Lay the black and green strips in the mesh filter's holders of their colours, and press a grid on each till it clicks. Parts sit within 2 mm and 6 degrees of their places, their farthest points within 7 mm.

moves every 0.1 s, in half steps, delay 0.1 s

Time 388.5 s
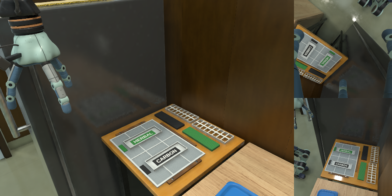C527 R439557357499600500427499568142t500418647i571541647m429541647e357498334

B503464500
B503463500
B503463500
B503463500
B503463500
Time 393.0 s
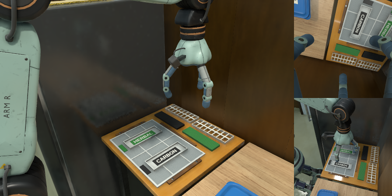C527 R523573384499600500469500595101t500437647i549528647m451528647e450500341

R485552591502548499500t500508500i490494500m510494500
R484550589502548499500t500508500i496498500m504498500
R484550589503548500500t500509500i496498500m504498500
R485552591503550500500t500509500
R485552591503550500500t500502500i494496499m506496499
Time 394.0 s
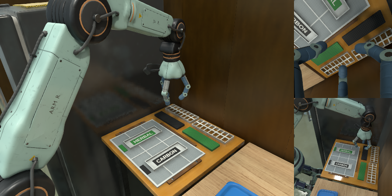C527 R514601434499600499558501582063t500458646i533519646m467519646e464519370

R486556582503546500500
R490566559503532500500
R495572532502518499500
R500556513502508499500
R500536503
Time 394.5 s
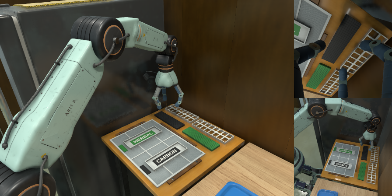C527 R511619451500600499580501560070t500456646i537522646m463522646e467531381

R502516499
hold
R499500498
hold
R500502500
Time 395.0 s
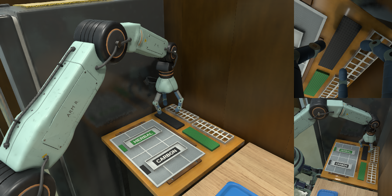C527 R511622451500600500580500560070t500456646i537522646m463522646e467531381

R503512500
R504524502
R504534502
R504538502
R501534502
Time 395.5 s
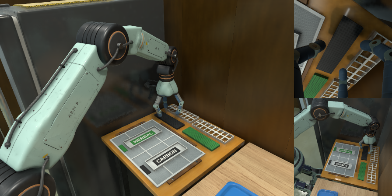C527 R512628451500600500580500560070t500456646i537522646m463522646e469534383

R500528500
R499522498
R500516500
R500512500
R500512500498500501500
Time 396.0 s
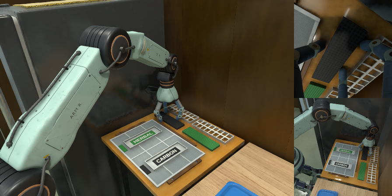C527 R512633451500600500580500560071t500456646i537521646m463521646e469536384

hold
hold
Rt500505501i496498501m504498501
hold
Rt500505500
Rt500506500i496497500m505498500
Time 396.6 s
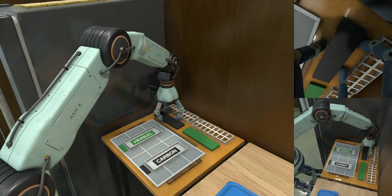C527 R512633451500600500580500560067t500458647i536521647m464521647e470536384

Rt500506500i495497500m505497500
Rt500506500
Rt500501500i495498500m505497500
Ri495497500
Rm505497500
Ri495497500
Rm505497500
Ri495497500
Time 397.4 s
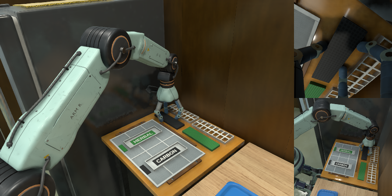C527 R512633451500600500580500560058t500460647i530518647m470518647e470536384

Rm505497500
Ri495497500
Rm505497500
Ri495497500
Rm505497500
Ri495497499m505497499
Ri495496499m506496499
hold
hold
Ri499499500
R499514498
Rm505496500
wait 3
Rt500504499i496497499m505496499
Rt500509498i490494497m510493496
Rt500514496i484490494m516489493
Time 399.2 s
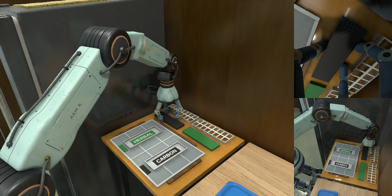C527 R512633451500600500580500560052t500460647i527516646m474517647e469536384

Rt500515496i485490494m516489493
Rt500514497m512490495
hold
hold
R500498500
R499482498502498499500
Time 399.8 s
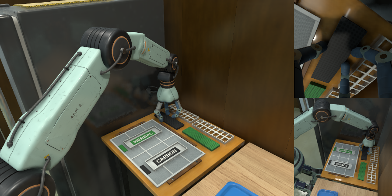C527 R512633451499600499580501560041t500460646i518515644m483515644e470536384

R497458487502490499500
R495440471500480500500i497492498m503491498
R490456445500462500500i496492497m503491497
R487480421500442500500
R484494408500434500500
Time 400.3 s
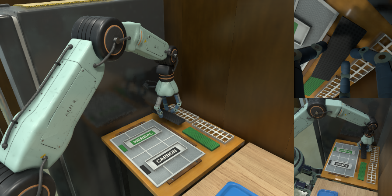C527 R511623442500600500564500577038t500460646i516515644m486515644e466523374

R484496408497434500500
R484496411497434500500
R484496411498434501500
R484496408498434501500
R485496410499434498500
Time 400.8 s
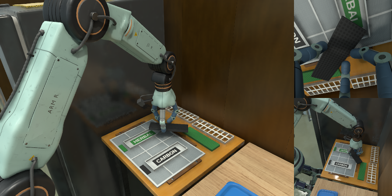C527 R506622417500600500506500600038t500460646i516515644m486515644e459510359

R485496410499434498500
R485496410497434500500
R486500417497438500500
R487504429497448500500
R492514458498468501500
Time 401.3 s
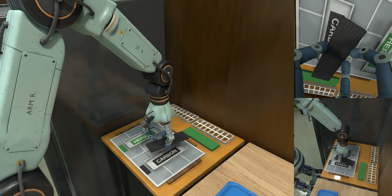C527 R501622393500600501448500585038t500460646i516515644m486515644e452502346

R498524484498488501500
R500518497
hold
hold
hold
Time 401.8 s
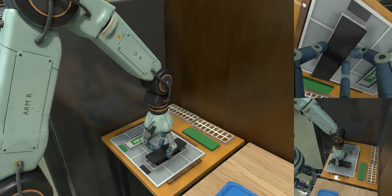C527 R500625389500600500440500580038t500460646i516515644m486515644e453503347

R500508503502500499500
R499516506502500496500
R498518504
R500516503502498499500
R500514500
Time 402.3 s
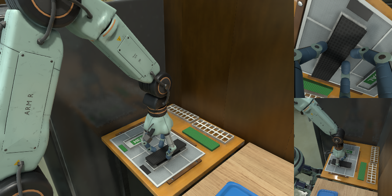C527 R500628389502600501440500580038t500460646i516515644m486515644e454504348

R502510499
R500506500
hold
hold
hold
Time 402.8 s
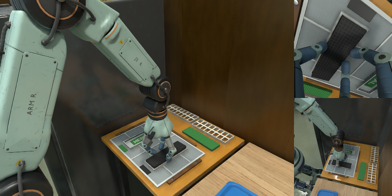C527 R500630389502600501439500579038t500460646i516515644m486515644e455504349

Rt500512497i498495498m502495498
Rt500505499i507501501m492501501
Rt500498500i518507503m481508503
Rt500494500i521509503m476507503
Ri520506502m480506502
Ri511503500m490503500
Ri504500500m497501500
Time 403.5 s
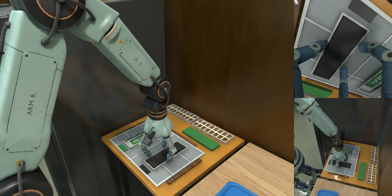C527 R500630389502600501439500579072t500455646i538523647m462522647e455504349

hold
hold
hold
R500488500
R503474500500502500500i499499500m501499500
R511458504500512500500t500504500i494497499m506496499
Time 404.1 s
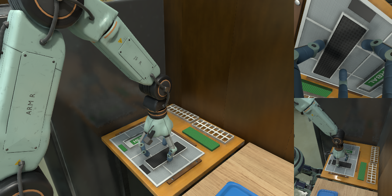C527 R501627389502600501440500580074t500455646i539523647m461523647e453503348

R525448509500526500500t500500501i499500500m501499500
R542464515500542500500t500505500i494496499m506496499
R554490521501556502500t500499500i501501500m498501500
R561502526501562502500t500499500
R563504525500564500500t500498500
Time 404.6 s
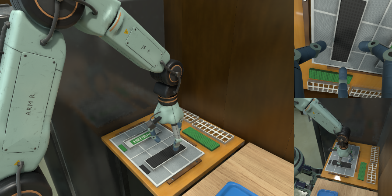C527 R513620394501600501478499598068t500457647i536521646m464521646e457505350

R561504523500564500500
R560504524501564502500
R561504523501564502500
R563504525500564500500
R563502525502562499500
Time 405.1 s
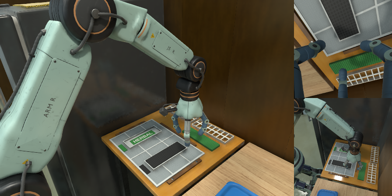C527 R530621401500600500539500592071t500456647i537522646m463521646e469514357

R560502524502562499500
R557502521500560500500
R550504519500552500500
R536502513502536499500
R519500508502522499500
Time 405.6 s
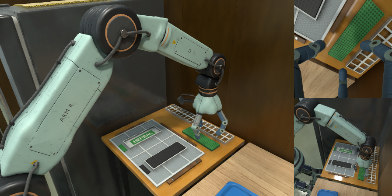C527 R544622406500600499578500562071t500456647i537522646m463521646e479523362

R508500504
hold
R502500499500500500500
hold
R500502500
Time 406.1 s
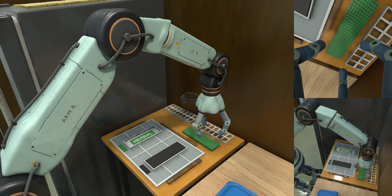C527 R545622406500600500581500558071t500456647i537522646m463521646e479524362

R500510503
R500518503
R501530504
R501538504501500502500
R502532503
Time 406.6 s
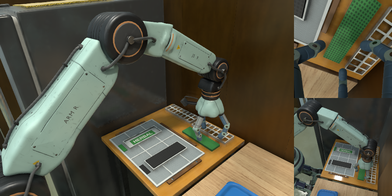C527 R545628407499600500581500558071t500456647i537522646m463521646e481527363

R501524502
R500518500
R500514500
R499508498
R496502498
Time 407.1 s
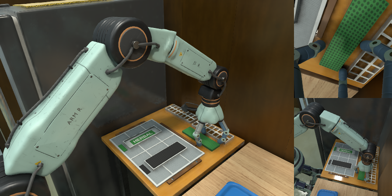C527 R545633407499600500581501558071t500456647i537522646m463521646e483528364

R496500498
hold
hold
R503502500
R503508500
R500512500
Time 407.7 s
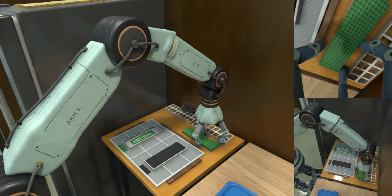C527 R545633407499600500581500558071t500456647i537522646m463521646e483528364

R498512501
hold
Ri501500501m500501501
Rt500501500
R500512500t500505500i497497501m504498501
hold
Ri496497500
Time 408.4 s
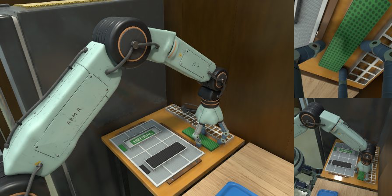C527 R545633407500600500581500558069t500458646i537521647m463521646e483528364

Rt500505500m505498500
Ri495498500
Rt500505500i496498500
Rt500499500i496498500m500501500
Rt500499500i496497500
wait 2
R499512498498500501500i496497500
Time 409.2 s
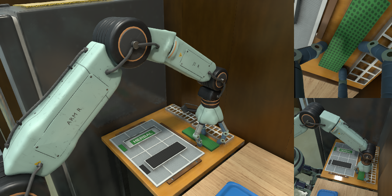C527 R545633407500600500581500558064t500460646i533519646m464520646e483528364

Rt500503500m504498500
Rt500508498i490494497m510495498
Rt500513497i484491495m516491496
R500512500m514492496
Rt500513498i489491497m512492497
Rt500514497
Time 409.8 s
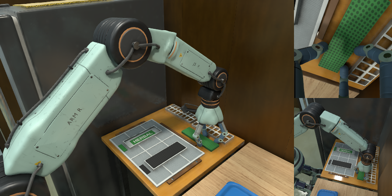C527 R545633407499600500581501558049t500462646i523517644m475518644e483529365

hold
hold
R500498500
R498482501502498499500
R488458504502490499500
R473442508500478500500
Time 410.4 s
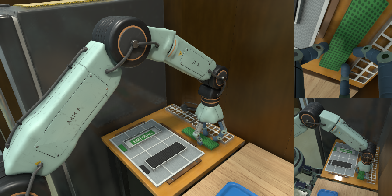C527 R544629407499600500579501561045t500463646i520517644m479518644e481526363

R448456515499458498500
R428482521499442498500
R417494524500436500500
R417496524500434500500i496491497m503492498
R417496524498434501500
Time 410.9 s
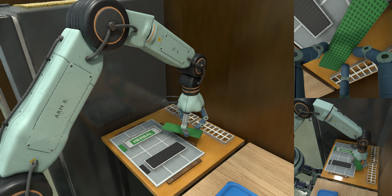C527 R525623413500600500538500593044t500463646i520517644m479518644e469517362

R416496526498434501500
R417496524501434502500
R417496524501434502500
R417496524500434500500
R417498524500434500500
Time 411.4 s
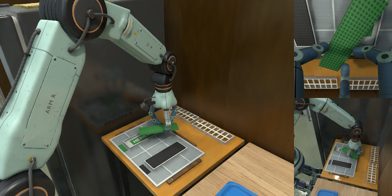C527 R502622420501600500475500597044t500463646i520517644m479517644e459511361

R423500522498438501500
R435502521498446501500
R460514514501468502500
R485524504501488502500i496490497m502491498
R497518500
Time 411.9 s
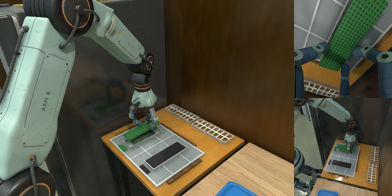C527 R488624424500600500439500580044t500463646i520517644m479517644e454510363

hold
Ri495492497m503493498
hold
R502500499
R502508499
R500516497498500501500
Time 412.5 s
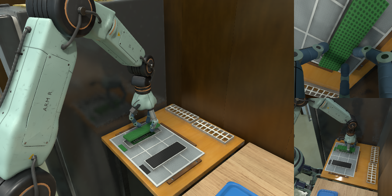C527 R488626424500600500440500580044t500463646i520517644m479517644e455510363

R500518497
R502518499
R500516500
R500512500
hold
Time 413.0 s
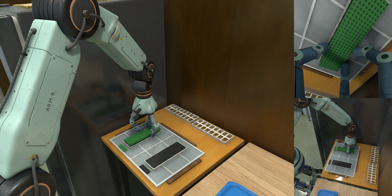C527 R488630424499600499440500580044t500463646i520517644m479517644e456512365

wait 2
Rt500511498i497494498m502495499
Rt500503499i505499500m495499501
Rt500495500i515505502m486504502
Rt500492500i518506502m483506502
Rt500492501i516505502m485505502
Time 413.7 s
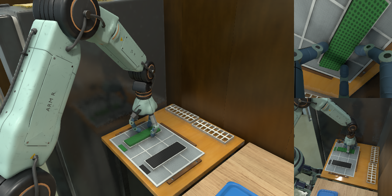C527 R488630424499600499440500580061t500459646i531521646m468520646e456512365

Ri508502501
Rt500499500i503500500m497500500
hold
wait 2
R500488500
R503474500500502500500t500494500i505503500m495503500
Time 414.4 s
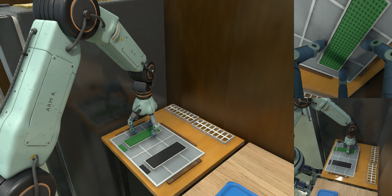C527 R488629424499600499440500580074t500455646i539523647m461522647e456512365

R513456500500510500500t500488500i510506500m490506500
R530448499500520500500
R558464500500538500500
R584490500500556500500
R595502501500562500500
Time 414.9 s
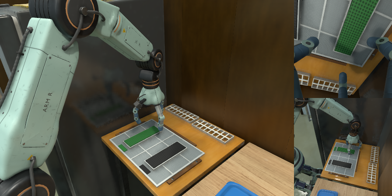C527 R501620424499600500465500594097t500444646i549528647m451528647e459512363

R597504500500564500500
R594504500502564499500
R594504500500564497500
R594502500499562498500
R594502500500562500500
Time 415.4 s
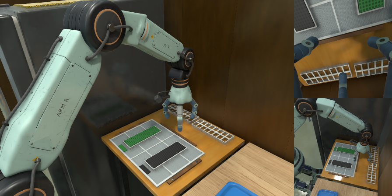C527 R527621424499600500525501597097t500443646i549528647m451528647e472522368

R596504499502564499500
R593504498500562497500
R584504500500556497500
R575502502500550497500
R556502500502538499500
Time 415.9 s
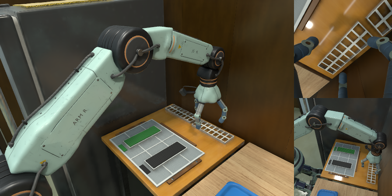C527 R551621423500600500573500568097t500443646i549528647m451528647e486537371

R533502500502522499500
R513500500500510500500
hold
hold
R500500500
R500502500
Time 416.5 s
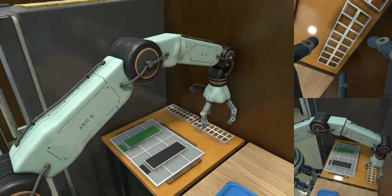C527 R556622423500600500580500560097t500443646i549528647m451528647e488541372

R501512502
R500524503
R498536501
R500542500
R500536500
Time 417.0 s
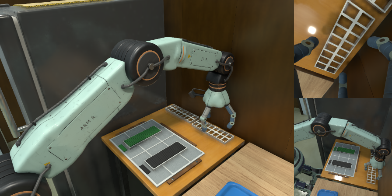C527 R555629424499600500580500560097t500443646i549528647m451528647e489544372

R500528500
R500520500
R501516502
R500512500
hold
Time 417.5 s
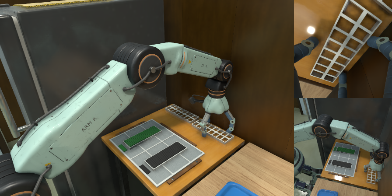C527 R556633424500600500580500560097t500444646i549528646m451528646e490545373

R500510500m500501500
hold
Rt500506500i495498500m505498500
Rt500505500
hold
Rt500504501i495497501m505497501
Ri495497501m505497501
Rt500504500
Rm505498500
Rt500504500i496498500m505498500
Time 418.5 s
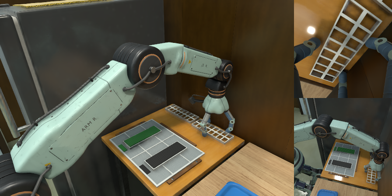C527 R556633424500600500580500560087t500449647i545526646m456526646e490545373

Rt500505500i495498500m505498500
Ri499500500m500500501
Rt500505500
Rt500505500m499500500
Rt500505500
Rt500505500i501500500
Rt500505500
Rt500505500
hold
Rt500502500i497498501m503498501
Rt500507499i490494500m510494500
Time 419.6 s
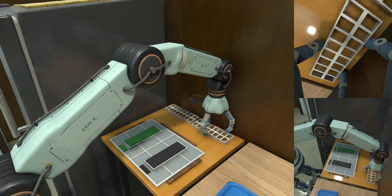C527 R555633424500600500580500560084t500453647i545526646m456526646e490545373

Rt500512498i484490498m516490498
Rt500513498i483490498m517490498
Rt500515497i486491497m516489497
Ri492490498m510490498
Ri496490499m505490499
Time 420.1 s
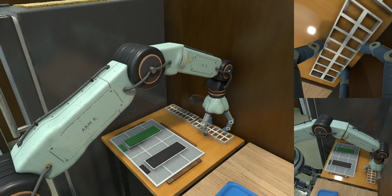C527 R556633424499600500580501560067t500455646i532524645m468523645e490545373

Rt500515498i498489499m503489499
R500508500i498488499m502488499
R500498500
R499482498500498500500i498488499m501487499
R489454493500490500500
R476440486500480500500i500488499m501488499
R453456473500460500500
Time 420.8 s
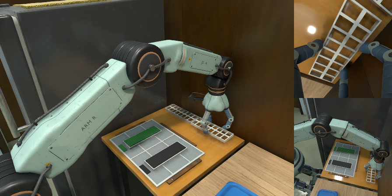C527 R554627423499600500576501565068t500453647i533522646m466521646e487539371

R433480461500442500500
R424492453500434500500i500489499m500488499
R424498453500434500500
R423500454498434501500
R423498454497434500500
